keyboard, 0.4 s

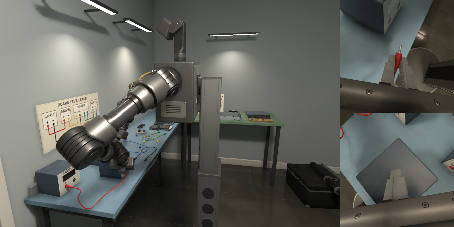R -348 475 1138, -36 85 -38, -73 0 69, 0. L -238 532 962, -2 79 61, 100 0 4, 11. Base. Camera 630, 0 22 97, 100 1 0

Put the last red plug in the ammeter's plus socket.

R> f3 s1 L> d2 w5 q4 x11
